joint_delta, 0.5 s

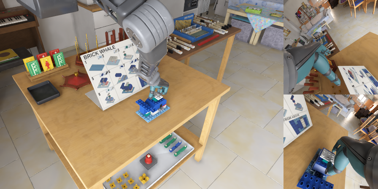R joints -6 79 -58 114 -14 -31 98, 293 -368 91, -6 5 -100, 100 -1 -6, 24, tips 16 19 107, 17 73 107, 6 44 67, -10 41 60. L joints 69 17 -84 112 34 -97 88, 457 -51 379, 0 0 -100, -100 0 0, 96, tips 15 12 123, 21 -106 124, 4 -106 125, -13 -107 122. Torso joints 538. Base. Camera -290 -932 747, 51 59 -62, 76 -65 0

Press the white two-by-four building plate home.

R499521503524509494502501t500500500i500501500m500500508r500498505 B500500500
